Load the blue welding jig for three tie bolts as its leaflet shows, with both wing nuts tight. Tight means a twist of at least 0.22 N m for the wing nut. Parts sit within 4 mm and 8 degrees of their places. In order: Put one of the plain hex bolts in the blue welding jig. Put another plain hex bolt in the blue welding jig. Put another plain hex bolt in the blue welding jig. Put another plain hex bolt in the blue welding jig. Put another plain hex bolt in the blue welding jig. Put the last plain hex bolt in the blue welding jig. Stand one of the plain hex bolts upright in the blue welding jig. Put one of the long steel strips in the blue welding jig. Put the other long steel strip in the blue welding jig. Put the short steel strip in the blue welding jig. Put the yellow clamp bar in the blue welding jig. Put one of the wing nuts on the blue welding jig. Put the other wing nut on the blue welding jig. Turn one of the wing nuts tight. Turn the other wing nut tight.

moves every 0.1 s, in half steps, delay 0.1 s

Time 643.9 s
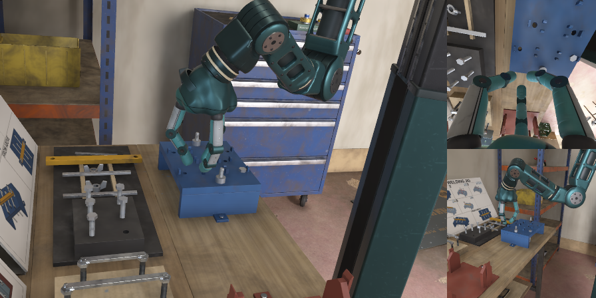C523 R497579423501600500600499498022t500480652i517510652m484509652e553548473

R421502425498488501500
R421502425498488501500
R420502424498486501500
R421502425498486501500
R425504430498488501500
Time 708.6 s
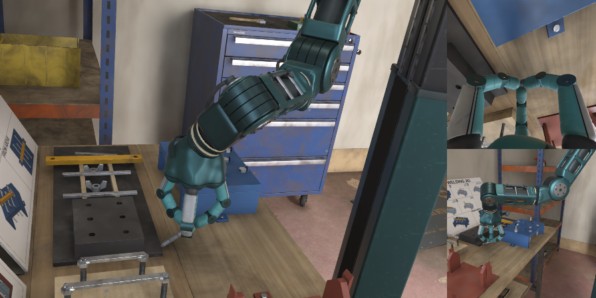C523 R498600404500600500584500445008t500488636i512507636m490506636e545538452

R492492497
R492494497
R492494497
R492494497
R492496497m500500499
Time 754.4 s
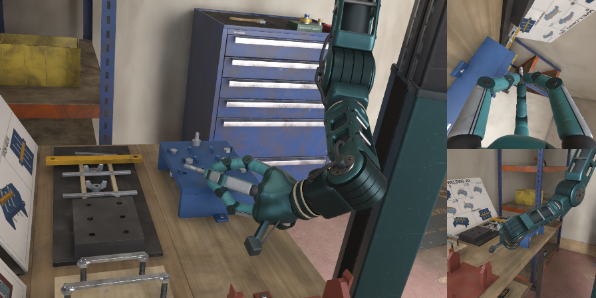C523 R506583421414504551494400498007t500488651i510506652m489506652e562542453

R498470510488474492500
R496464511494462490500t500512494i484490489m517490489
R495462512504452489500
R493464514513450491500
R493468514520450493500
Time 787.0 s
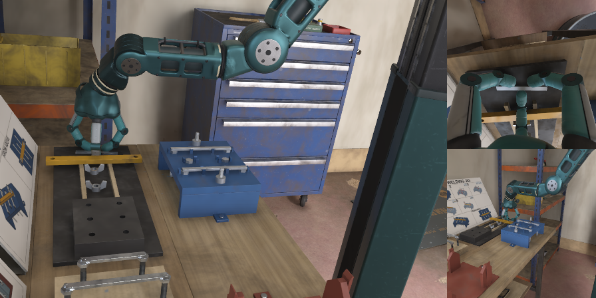C523 R443606474499600500595501468020t500482636i516510636m484509636e524539482

Rt500504500i496498500m504498500
Rt500504500i496498500m504497500
Rt500504500i496498500m500500501
Rt500498500i496498500
Ri495497500
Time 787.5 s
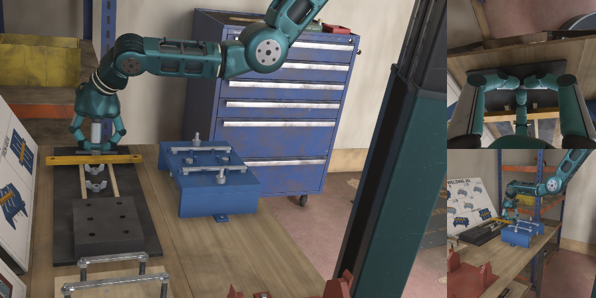C523 R443606474499600500595501468011t500487637i512507637m487508637e524539482

R503508500
Ri495497500m501500500
Ri495497500
hold
Rt500501500i499499499m501499499
Rt500502499i497498497m504498498
Rt500502499
hold
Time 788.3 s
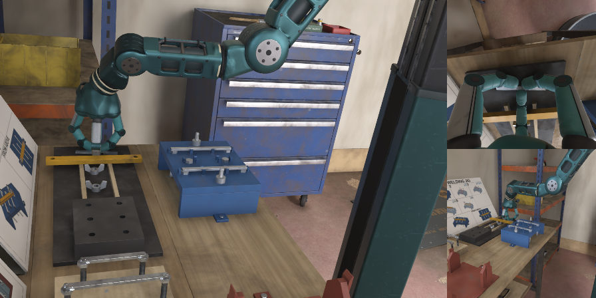C523 R443606475499600500595501468011t500485636i509505637m485508636e524539482

hold
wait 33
R502506499
R502502499
R502496499
R502490499
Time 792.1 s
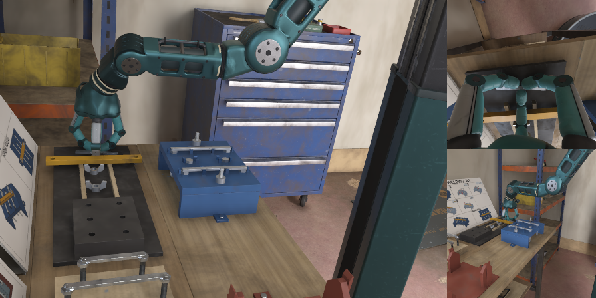C523 R443606475500600500595500468010t500486636i509505636m486508636e524539482

R500482500
R500474500
R500468500
R500470500
R500476500m504498497
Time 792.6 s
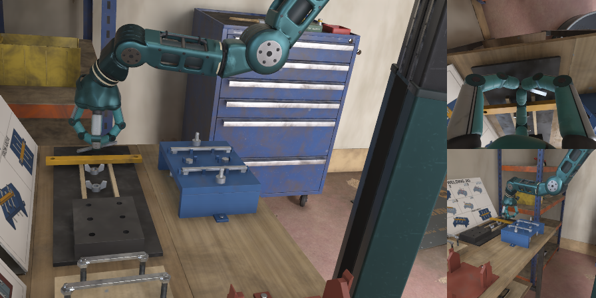C523 R444601474500600500595500468009t500486636i508504636m485508637e525540482

R500486500
R500494500
hold
hold
hold
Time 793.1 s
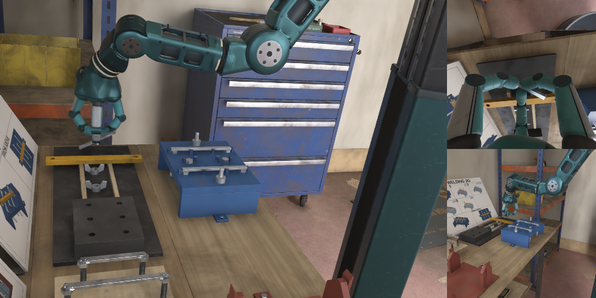C523 R444597474500600500595500468009t500486636i507504636m485508637e525540482

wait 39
R500510503
R500522506
R498530507
R498532507
R498526504
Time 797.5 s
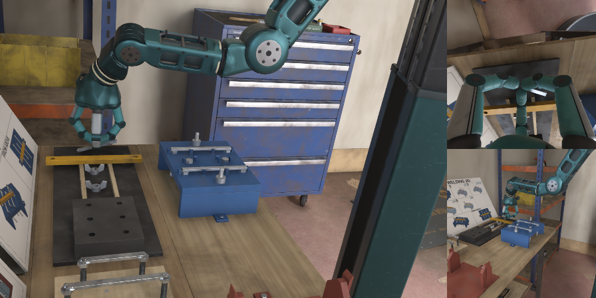C523 R443602475500600500595500468009t500487636i507504636m485508637e525539482

R501518502
R500512500
R500510500
Rt500499500i501500499m502499498
Rt500495501i506503501m499500500
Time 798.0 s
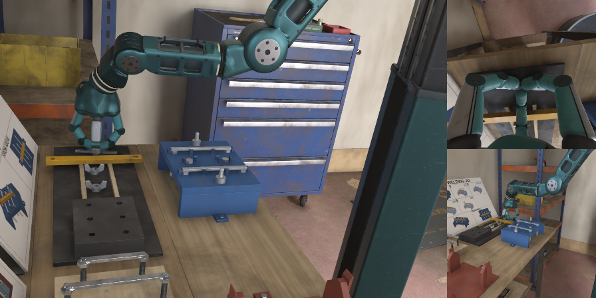C523 R443606476500600500595500468009t500486636i508505636m485509636e524539482

Rt500494501i509505501m497502501
Rt500495501i509505501m497502501
Rt500496501i508504501m497502501
Ri506503501
R501504502t500498501m498501501
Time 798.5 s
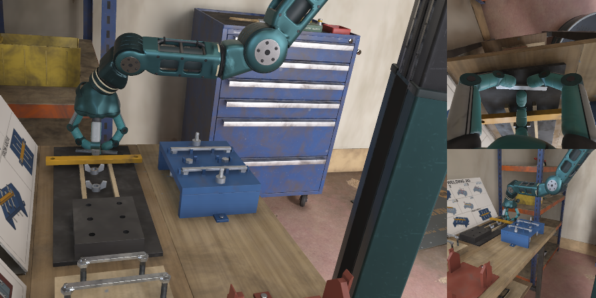C523 R443606476500600500595500468023t500480636i517510636m483510636e524539482

R501502502
R501494502m498501501
R502484499
R500464494i499499500m500500499
R502446490t500501500i498499500m501500500
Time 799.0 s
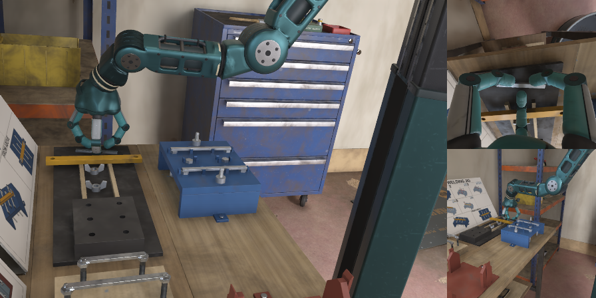C523 R443604476500600500595500468027t500479637i520512637m481511637e525539482

R503440482
R505446475t500501499
R504460478
R502476487
R500488494
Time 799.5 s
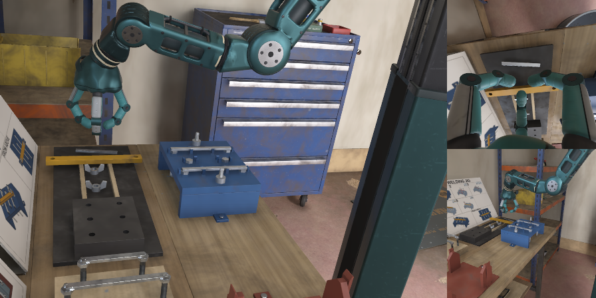C523 R444591471500600500595500468024t500480636i518510637m482510637e525540481

hold
hold
hold
R500512506500502500500
R498524513
R496538520500504500500
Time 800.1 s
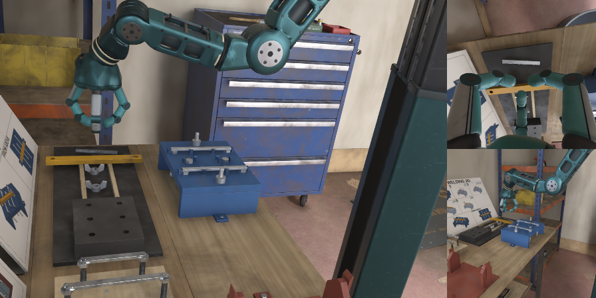C523 R444590471500600500594500467024t500480636i518510637m482510637e525539480

R493546525500506500500
R496548520500506500500
R498542510
R500532503
R500524500
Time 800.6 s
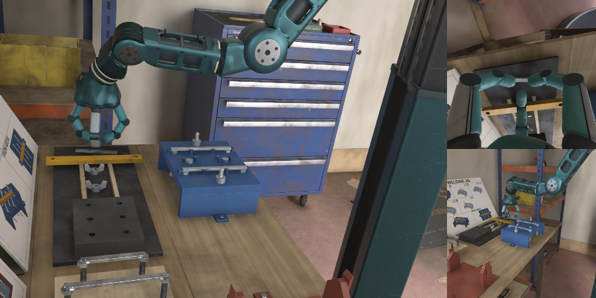C523 R443602475500600500593500464024t500480636i518510637m482510637e524539482

R500520500
R500516500
R500508500
hold
hold
